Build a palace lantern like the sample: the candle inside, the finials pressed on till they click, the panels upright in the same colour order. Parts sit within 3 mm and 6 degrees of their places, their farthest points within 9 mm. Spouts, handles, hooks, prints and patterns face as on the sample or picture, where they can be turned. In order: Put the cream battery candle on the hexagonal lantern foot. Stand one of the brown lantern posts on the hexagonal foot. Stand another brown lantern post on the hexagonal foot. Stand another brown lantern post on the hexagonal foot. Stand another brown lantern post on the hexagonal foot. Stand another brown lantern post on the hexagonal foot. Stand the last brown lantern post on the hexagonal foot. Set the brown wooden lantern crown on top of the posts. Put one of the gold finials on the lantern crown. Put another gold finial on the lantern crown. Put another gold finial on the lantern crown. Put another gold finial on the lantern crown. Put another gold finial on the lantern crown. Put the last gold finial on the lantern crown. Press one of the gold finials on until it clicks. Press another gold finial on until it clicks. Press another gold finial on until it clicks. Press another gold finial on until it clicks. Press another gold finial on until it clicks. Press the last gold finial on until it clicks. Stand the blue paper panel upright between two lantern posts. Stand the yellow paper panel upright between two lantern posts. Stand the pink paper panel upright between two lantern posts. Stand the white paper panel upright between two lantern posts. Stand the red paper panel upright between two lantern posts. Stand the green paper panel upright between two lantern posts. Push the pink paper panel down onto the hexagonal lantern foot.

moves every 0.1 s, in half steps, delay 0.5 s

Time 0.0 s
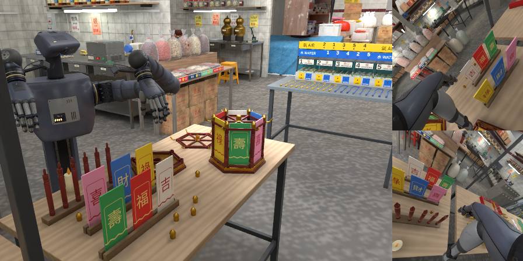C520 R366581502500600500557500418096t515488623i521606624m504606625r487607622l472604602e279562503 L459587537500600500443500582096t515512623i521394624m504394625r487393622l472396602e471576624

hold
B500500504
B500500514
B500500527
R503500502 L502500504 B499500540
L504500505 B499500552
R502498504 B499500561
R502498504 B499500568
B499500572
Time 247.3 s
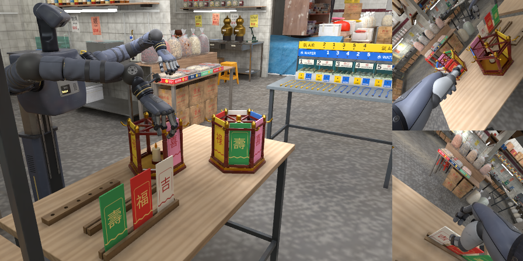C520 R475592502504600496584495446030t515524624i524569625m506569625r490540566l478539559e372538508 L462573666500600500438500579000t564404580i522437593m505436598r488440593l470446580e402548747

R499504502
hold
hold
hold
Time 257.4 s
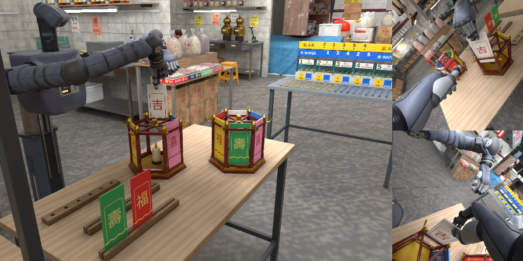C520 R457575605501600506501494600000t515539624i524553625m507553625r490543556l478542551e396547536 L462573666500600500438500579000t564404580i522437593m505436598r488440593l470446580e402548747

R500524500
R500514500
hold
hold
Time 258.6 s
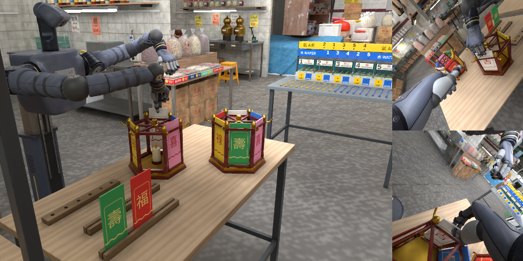C520 R457600605502600507501493600000t515539624i524553625m507553625r490543556l478542551e395559533 L462573666500600500438500579000t564404580i522437593m505436598r488440593l470446580e402548747

hold
R498502499
hold
hold
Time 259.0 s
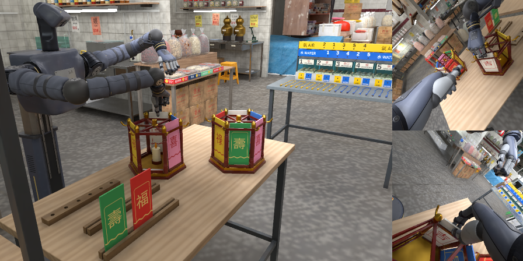C520 R457605605500600507501493600000t515539624i524553625m507553625r490543556l478542551e395562533 L462573666500600500438500579000t564404580i522437593m505436598r488440593l470446580e402548747

Rt500513496i499494498m499494497
R500498500t500504499i500498499m500498499
Rt500499500i500501500m500501500
Rt500498500i500502500m500502500
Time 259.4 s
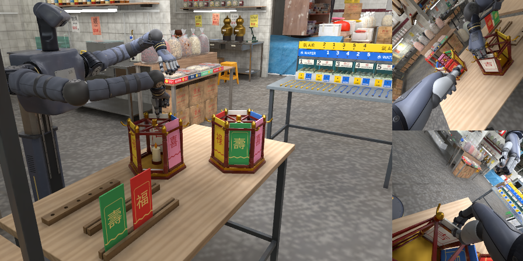C520 R457606604501600507501493600000t515539624i524553625m507553625r490543556l478542551e395563533 L462573666500600500438500579000t564404580i522437593m505436598r488440593l470446580e402548747

Rt500497500i500503500m500503500
R499496502t500496500i500504500m500504500
R499482502t500489500i500512500m500513500r500498504l500498504
R499464497500502500500t500489500i500512500m500513500l500499503
R498442483500508500500r500498507l501498506e493464484 Le501500498
R499432465500514500500r500500504l501499503e486456473
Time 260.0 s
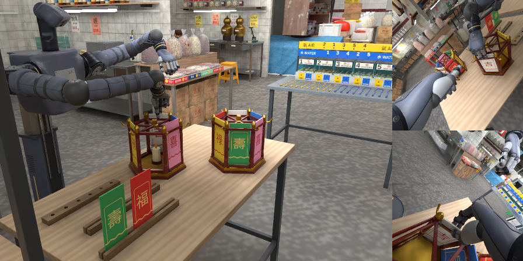C520 R457606604501600507501493600003t515537625i524555625m507555626r490543556l478542551e395563533 L462573666500600500438500579000t564404580i522437593m505436598r488440593l470446580e402548747

R498454443500524500500r500500504l500500502e470470452
R498482427500534500500l500500502
R500496417500538500500r500500502
R500500417500536500500r500500502
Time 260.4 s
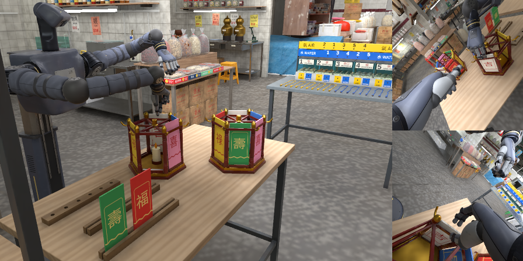C520 R457601604501600507502493600025t515527625i524567625m507567626r490541559l478540554e395561533 L462573666500600500438500579000t564404580i522437593m505436598r488440593l470446580e402548747

R498500420502536501500l501500502
R500500421500536500500r500499501e452490451
R501498419500536500500e455486458
R499498418500536500500e451484460
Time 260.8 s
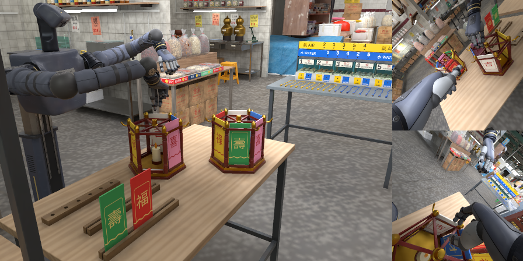C520 R457592591502600506523493597030t515524624i524569625m507569626r490541564l478540557e389555523 L462573666500600500438500579000t564404580i522437593m505436598r488440593l470446580e402548747

R499500418499538502500
R500498421499538502500
R500498421500536500500
R500500421500536500500
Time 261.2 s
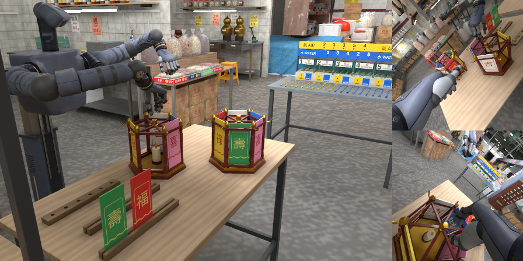C520 R458592573504600506549493587030t515524625i524569625m507569626r490541566l479539559e379554511 L462573666500600500438500579000t564404580i522437593m505436598r488440593l470446580e402548747

R499500418500536500500
R499498418500536500500e464488482
R500498421499536502500
R500498421498536499500
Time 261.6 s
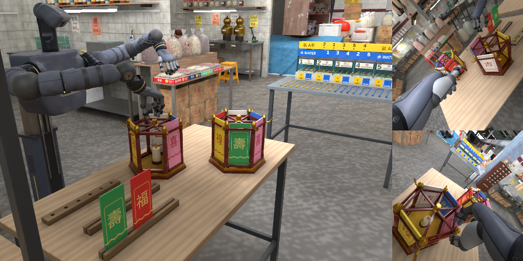C520 R458592555505600505572493569030t515524625i524569625m507569626r490540566l479539559e369551503 L462573666500600500438500579000t564404580i522437593m505436598r488440593l470446580e402548747

R500500421498538499500
R501498419500538500500
R501498419500536500500e479492492
R499500418499536502500e484486495
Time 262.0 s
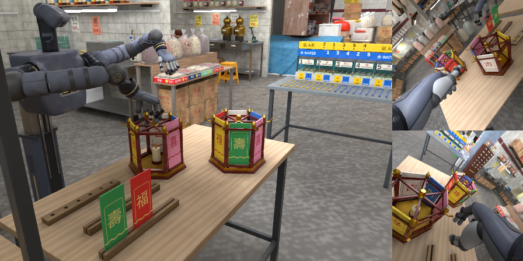C520 R458592537506600504588493547030t515524625i524569625m507569626r490540566l479539559e360550498 L462573666500600500438500579000t564404580i522437593m505436598r488440593l470446580e402548747

R500500421499536502500
R500498421500538500500
R500498421500538500500
R500498421500536500500
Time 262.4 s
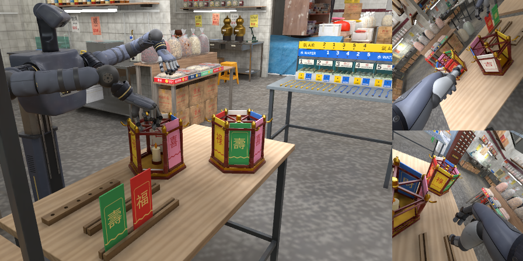C520 R458592519507600502598493520030t515524625i524569625m507569626r490540566l479539559e354549495 L462573666500600500438500579000t564404580i522437593m505436598r488440593l470446580e402548747

R501500419497536501500
R501500419497536501500
R500498421500536500500e513490505
R500504424500536500500
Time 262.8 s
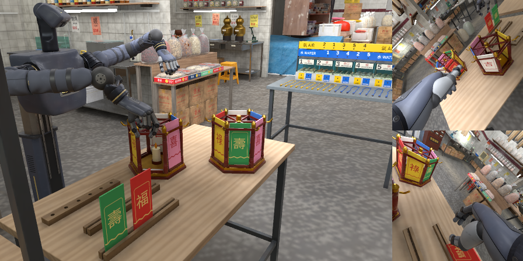C520 R458591502506600500599494492030t515524625i524569625m507569626r490540566l479539559e351547494 L462573666500600500438500579000t564404580i522437593m505436598r488440593l470446580e402548747

R500522433498532499500
R499546446499524502500
R500552468499514502500
R502546489
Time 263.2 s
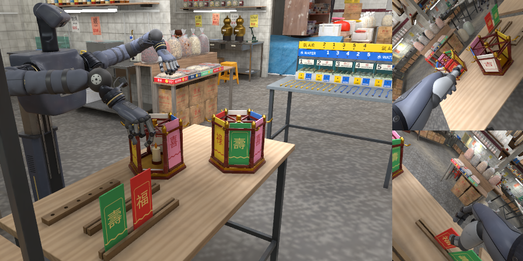C520 R458591484506600498594494465030t515524625i524569625m507569626r490540566l479539559e352547495 L462573666500600500438500579000t564404580i522437593m505436598r488440593l470446580e402548747

R500530500
R499514502
R499504502
hold
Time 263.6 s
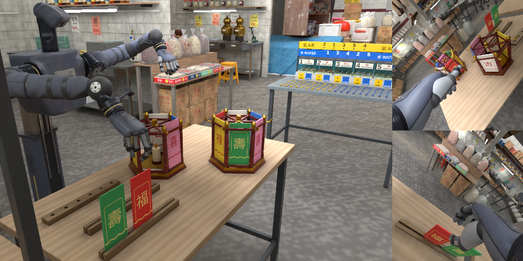C520 R458596471505600497585495447030t515524625i524569625m507569626r490540566l479539559e355548496 L462573666500600500438500579000t564404580i522437593m505436598r488440593l470446580e402548747

hold
hold
R504516498t500506500i500495500m499494500
R506530497
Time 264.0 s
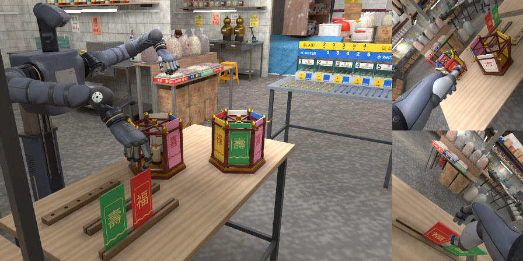C520 R458603470504600497584495445030t515524625i524569625m507569626r490540566l479539559e356551496 L462573666500600500438500579000t564404580i522437593m505436598r488440593l470446580e402548747

R505534499t500503500i500498500m500498500
R504528498501502498500t500505499i499497500m500497499
R501520498t500500499i500499500m500499500e502504501
R499512502t500506498i499496499m500496498r500500499l500500499e502496501
R499504502t500499501i500499500m500501500r500500501l500499500e500498500
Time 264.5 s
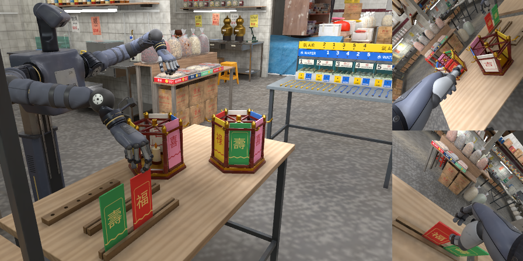C520 R458605470505600497584494445028t515525625i524568625m507568626r490540566l479539559e356551496 L462573666500600500438500579000t564404580i522437593m505436598r488440593l470446580e402548747

Ri500501500m500501500
Rr500500501
Rt500499500i500501500
Rt500505500i500496500m500496500
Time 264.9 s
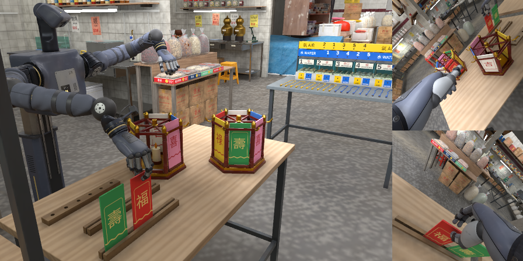C520 R459611469505600497583494445017t515531624i524563625m506563625r490540566l479539559e357554496 L462573666500600500438500579000t564404580i522437593m505436598r488440593l470446580e402548747

Rt500506500m500495500
Rt500506500i500495500
R500500500t500506500i500495500m500495500
Rt500505500i500495500m500495500
Rt500505500i500495500m500495500
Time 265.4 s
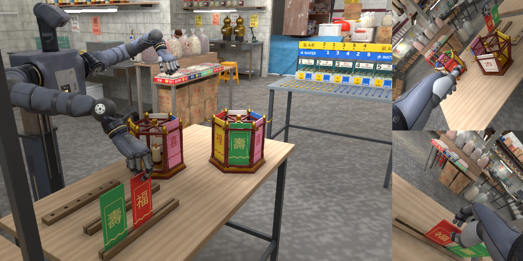C520 R459612469505600497583494445018t515530625i524564625m506563625r490540566l478539560e357554496 L462573666500600500438500579000t564404580i522437593m505436598r488440593l470446580e402548747

R500498500t500501500i500495500m500495500
R500482500t500504499i500498500m500499500
R500464500t501511496i499497498m500497498r500500498l501501499
R500448500t501518493i498495497m500495496r500500497l501500497
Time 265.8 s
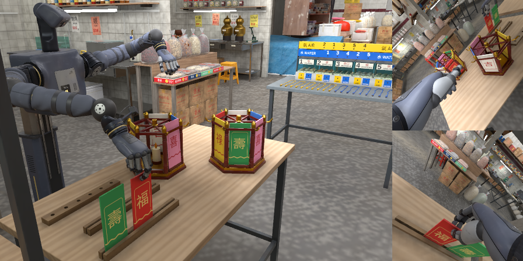C520 R459612469505600497583494445005t515537625i524557625m506557625r490540566l478539560e357554496 L462573666500600500438500579000t564404580i522437593m505436598r488440593l470446580e402548747

R498438503t502520492i498492496m499492495
R497424512r500500497l501500497
R494416527t502517494r500500497l501501497e490460501
R490420550e486456501
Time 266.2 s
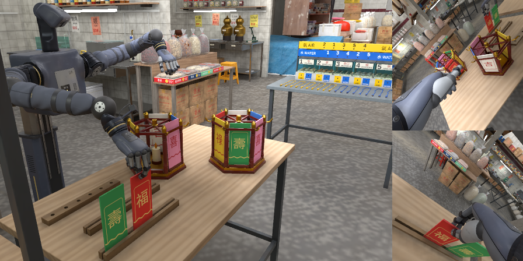C520 R459609469505600497583494445001t515538625i524554626m506554626r490540566l478539560e357553496 L462573666500600500438500579000t564404580i522437593m505436598r488440593l470446580e402548747

R488430572r500500497l500500498
R484444588l500500498
R484452595r500501497l500500498
R483458597
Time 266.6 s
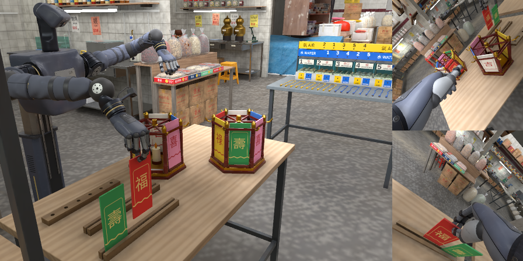C520 R459595471505600497583494445000t515541624i524555625m506555625r490540563l479539556e356548496 L462573666500600500438500579000t564404580i522437593m505436598r488440593l470446580e402548747

R483458597e499468509
R483460597r500501498l500501499e502464513
R484458599500498500500
R484458599
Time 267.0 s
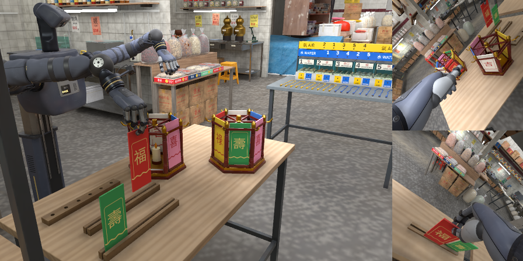C520 R456580487505600497583494445000t515541625i524555625m506555625r490540560l479540553e353540496 L462573666500600500438500579000t564404580i522437593m505436598r488440593l470446580e402548747

R483458597r499501499l500501499
R483458597e522462526
R483460597e523458532
R484458599
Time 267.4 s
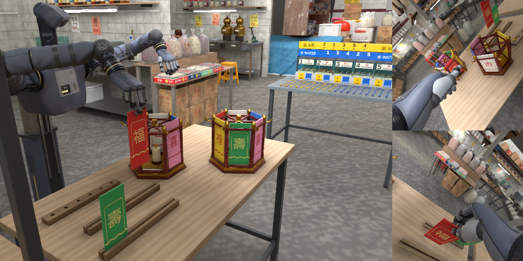C520 R452571509506600497583494445000t515541625i524555625m506555625r490541557l479540552e352533498 L462573666500600500438500579000t564404580i522437593m505436598r488440593l470446580e402548747

R482458598
R483458597
R483458597e527456548
R483458597500500500500
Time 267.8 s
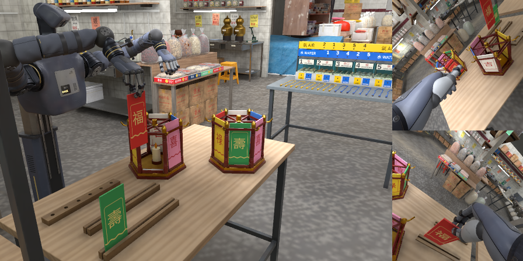C520 R449563528506600496583493445000t515541625i524555625m506555625r490542556l478541551e355526502 L462573666500600500438500579000t564404580i522437593m505436598r488440593l470446580e402548747

R483458597
R483458597
R485458598
R484464599e522460570
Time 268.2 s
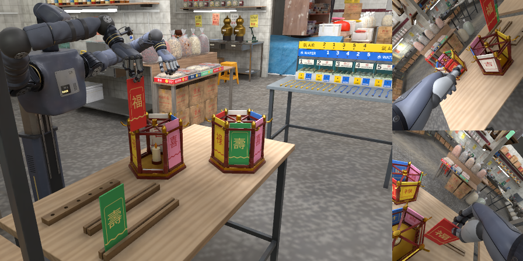C520 R445554549506600496583493445000t515541625i524555625m506555625r490542556l478541551e361518511 L462573666500600500438500579000t564404580i522437593m505436598r488440593l470446580e402548747

R483474597
R484510579
R489546554
R497554526
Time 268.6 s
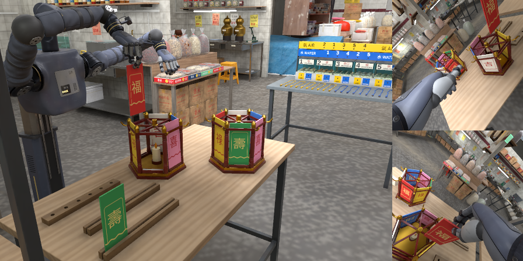C520 R440544573506600496583493445000t515541625i524555625m506555625r490542556l478541551e367509523 L462573666500600500438500579000t564404580i522437593m505436598r488440593l470446580e402548747

R500544504
R499528497
R498516499
R499506502
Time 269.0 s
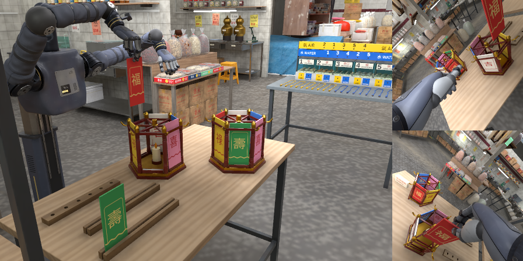C520 R437542593506600496583493445000t515541625i524555625m506555625r490542556l478541551e372503537 L462573666500600500438500579000t564404580i522437593m505436598r488440593l470446580e402548747

hold
hold
hold
hold
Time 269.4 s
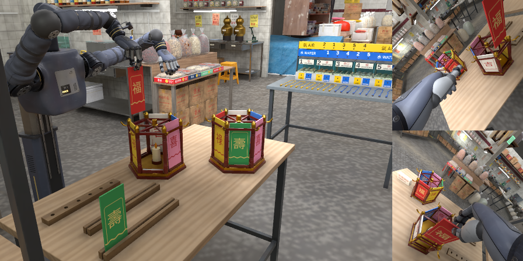C520 R437551594506600496583493445000t515541625i524555625m506555625r490542556l478541551e375505538 L462573666500600500438500579000t564404580i522437593m505436598r488440593l470446580e402548747

hold
R495504497
R491510495503498499500
R493522496e496502491
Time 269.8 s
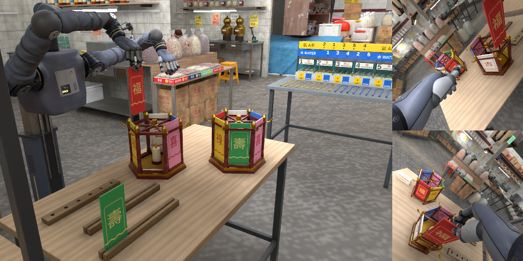C520 R437551595506600496583493445000t515541625i524555625m506555625r490542556l478541551e375505538 L462573666500600500438500579000t564404580i522437593m505436598r488440593l470446580e402548747

R499530497
R500532500
R500532500
R500528500
